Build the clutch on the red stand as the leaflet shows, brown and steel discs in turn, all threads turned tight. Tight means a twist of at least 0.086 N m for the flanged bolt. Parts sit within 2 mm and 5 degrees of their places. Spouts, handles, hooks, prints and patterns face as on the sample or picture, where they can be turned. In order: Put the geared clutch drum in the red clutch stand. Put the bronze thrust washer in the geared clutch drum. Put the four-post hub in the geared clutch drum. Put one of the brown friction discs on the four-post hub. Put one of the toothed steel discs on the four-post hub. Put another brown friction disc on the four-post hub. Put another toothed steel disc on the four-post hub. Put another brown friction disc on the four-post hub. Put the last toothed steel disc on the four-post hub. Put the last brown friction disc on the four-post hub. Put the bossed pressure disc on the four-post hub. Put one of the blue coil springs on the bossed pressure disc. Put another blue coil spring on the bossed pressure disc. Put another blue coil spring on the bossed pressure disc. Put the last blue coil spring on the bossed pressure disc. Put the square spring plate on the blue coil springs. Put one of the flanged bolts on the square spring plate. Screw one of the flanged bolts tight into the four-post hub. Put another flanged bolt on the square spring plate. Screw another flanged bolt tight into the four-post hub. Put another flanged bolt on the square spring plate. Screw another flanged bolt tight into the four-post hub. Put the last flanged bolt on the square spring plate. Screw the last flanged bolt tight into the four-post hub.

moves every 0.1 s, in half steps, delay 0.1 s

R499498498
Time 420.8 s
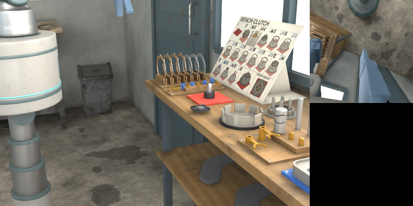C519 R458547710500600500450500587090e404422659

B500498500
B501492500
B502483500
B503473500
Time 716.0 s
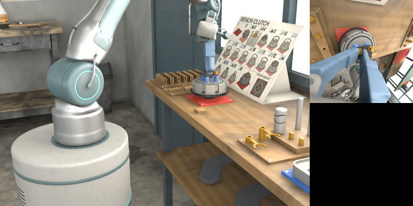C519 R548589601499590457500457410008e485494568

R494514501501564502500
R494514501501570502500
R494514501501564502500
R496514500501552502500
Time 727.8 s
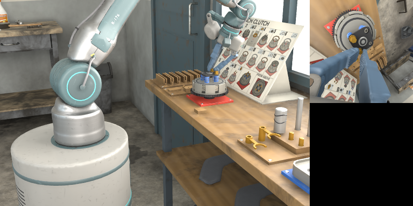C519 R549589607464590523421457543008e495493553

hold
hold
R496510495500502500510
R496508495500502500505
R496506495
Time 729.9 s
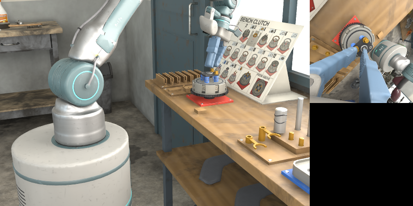C519 R547585602477590463455457422013e491498568

R502500495500444500500
R500498496500470500500
hold
R499498498
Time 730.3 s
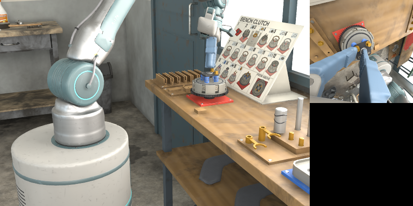C519 R547585602488590459477457413013e488495568

hold
R501498497502498499500
R500498496502480499500
R502502495500464500500
R500508496500464500500
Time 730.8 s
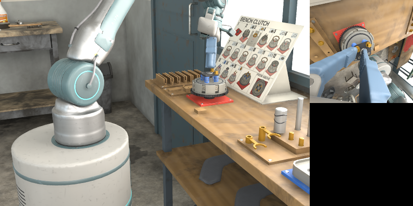C519 R547585601491590458485457411013e486494568

R502512495500474500500
R501512497502486499500
R499512498
hold
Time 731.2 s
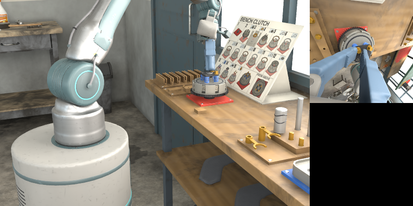C519 R548588601498591458499458409013e485493568

R499502498500500500500
hold
hold
R498502496500500500487
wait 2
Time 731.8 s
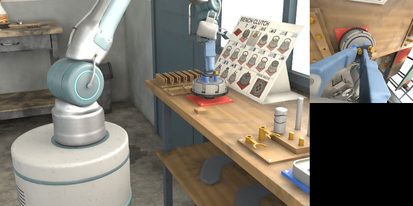C519 R548589601499590457500457410013e485494568

hold
hold
hold
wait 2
R496506497500518500500
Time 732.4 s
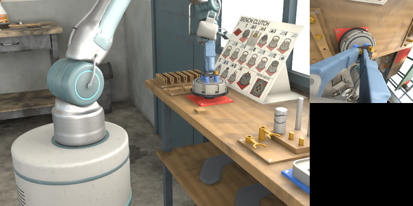C519 R548589601499590457500457410008e485494568

R495512498500538500500
R494514501503552501500
R494514501503558501500
R494514501501562502500
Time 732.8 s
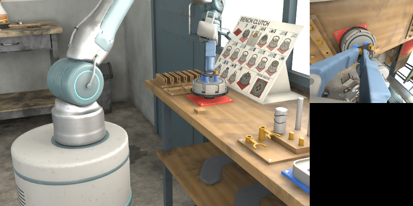C519 R547589602488591459476458413008e490497569

R494514501501560502500
R496514500501552502500
R496514500501540502500
R495514498501524502500
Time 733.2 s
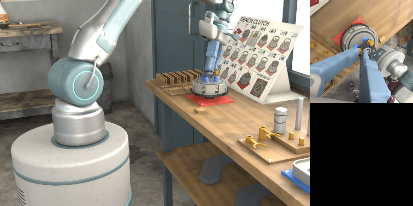C519 R547589603473590467445457428008e494500569

hold
hold
R495514498501526502500
R496514502501552502500
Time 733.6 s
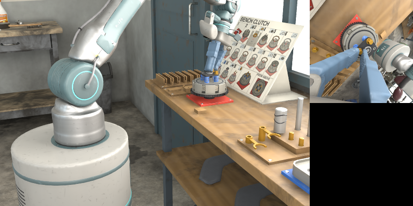C519 R547589603471590469440457433008e495500568

R496512502503560501500
R496512502502554499500
R497512499500534500500
hold
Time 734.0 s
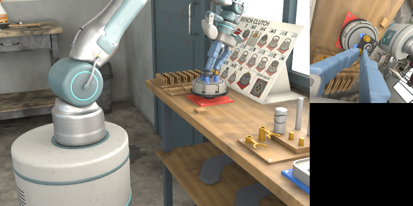C519 R547589605461591483419458460008e498500565

hold
hold
R497512499500528500500
R499512503500552500500
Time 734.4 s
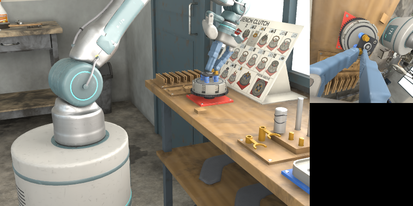C519 R547589605460590484418457463008e498500564

R499512503502560499500
R501512502502554499500
R500512500500534500500
hold
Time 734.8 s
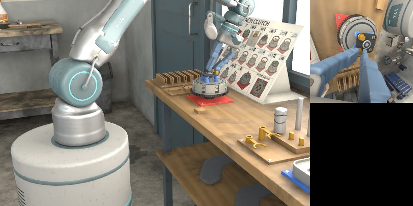C519 R548589606457590501410457496008e498498560

R496512497
hold
R496512497500506500500
R497512499500526500500
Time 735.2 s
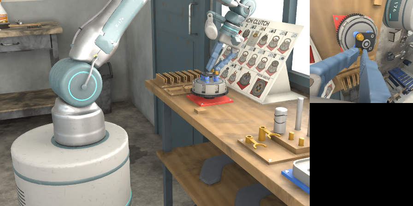C519 R548589606457590502410457500008e498498560

R500512500502550499500
R503512501502558499500
R502512499500554500500
R500512500497534499500
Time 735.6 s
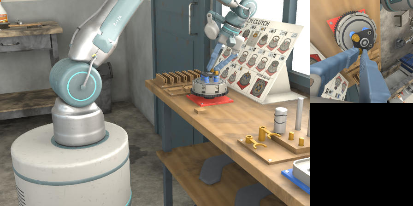C519 R549589607461590517415457530008e496495555

hold
hold
hold
R498512496500514500500
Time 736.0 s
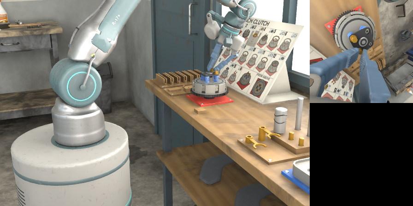C519 R549589607462590519417457536008e496494554

R499512498500526500500
R499512498500522500500
hold
hold
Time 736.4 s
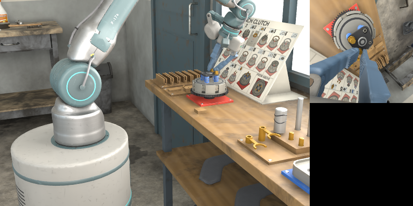C519 R549589607464590524422457546008e494492552

R496510497500500500510
R496506497500500500505
R496504497
R498502496
R498498496
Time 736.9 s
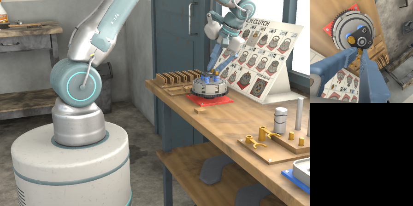C519 R549589607464590524422457546013e494492552

R498492496
R496480497
R497470499500496500500
R496476497500480500500
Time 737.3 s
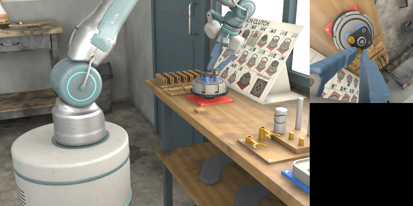C519 R549586606464590524422457546013e493491552

R496488495499458498500
R492498493497430499500
R490498489497410499500
R489498487498398501500
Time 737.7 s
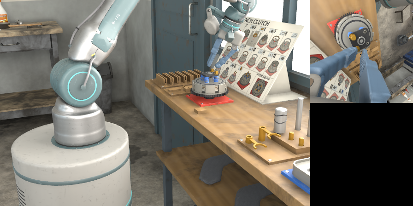C519 R548584605459591509410458515013e496495557

R491498486498394501500
R494500487496392502500
R497500490496394502500
R497500490498396501500
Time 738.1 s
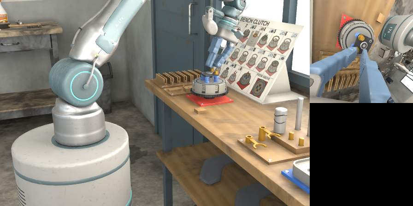C519 R547585603464590477425457450013e495499566

R500500491501402502500
R499500494500420500500
R500500496500444500500
R500500496500470500500
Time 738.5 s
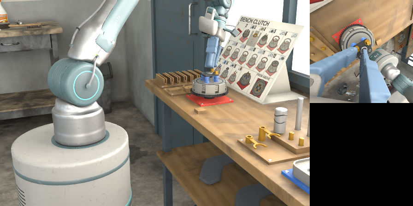C519 R547585602484590460469457415013e489496568

hold
hold
hold
R500498496502482499500
